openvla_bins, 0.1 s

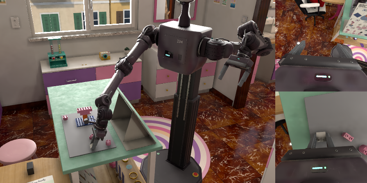R -257 310 1449, -37 87 31, -31 -43 85, 31. L 450 -54 1218, -46 89 5, -50 -31 81, 110. Base. Camera 961, 2 -89 -45

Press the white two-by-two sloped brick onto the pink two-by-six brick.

129 120 125 128 128 128 45 128 128 128 128 128 128 255 128 128 128
